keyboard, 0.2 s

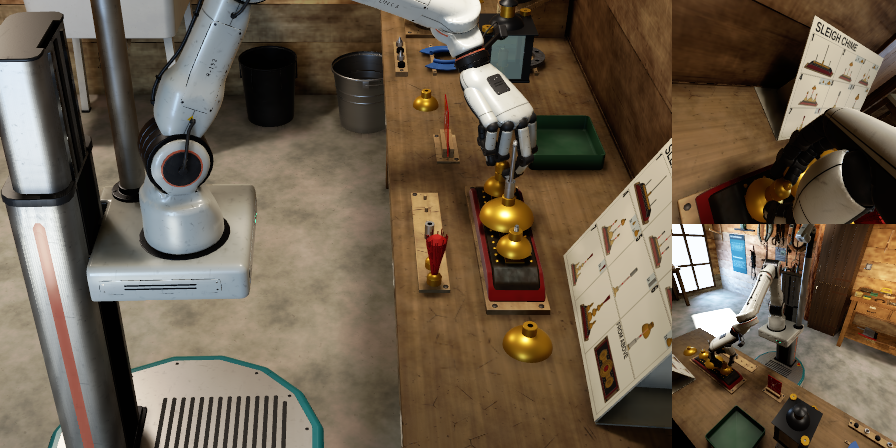R 310 914 1537, 0 100 0, 61 0 -80, 30, tips 21 41 177, 34 92 178, 9 92 178, -14 57 92, -30 55 83. Base. Camera 1040, -1 57 82, 100 1 0

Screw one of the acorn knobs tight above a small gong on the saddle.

> f1 s1 q18 x1 ring 0 -1 1
